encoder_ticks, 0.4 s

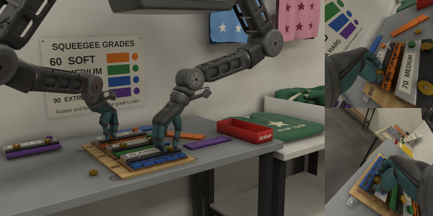R joints 1 45 -86 123 9 -41 -7, 52 -17 901, -1 0 -100, -2 100 0, 30, tips 15 24 124, 24 69 125, 6 69 125, -10 40 65. L joints 4 44 -62 116 11 -42 20, 287 67 901, 0 -1 -100, -64 76 0, 17, tips 14 -30 124, 23 -62 125, 6 -63 125, -10 -43 56. Torso joints 576. Base. Camera -773 578 1236, 80 -56 -21, -58 -82 -3
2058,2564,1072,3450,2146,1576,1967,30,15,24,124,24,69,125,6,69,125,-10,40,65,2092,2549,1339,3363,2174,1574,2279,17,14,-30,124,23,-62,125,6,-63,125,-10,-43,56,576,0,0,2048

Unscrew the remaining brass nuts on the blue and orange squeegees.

1658,2469,1336,3430,1619,1557,2459,28,15,26,124,24,67,125,6,67,125,-10,40,66,1849,2331,1514,3362,1752,1353,2666,2,16,-41,121,23,-59,124,6,-59,124,-10,-42,56,576,0,0,2048
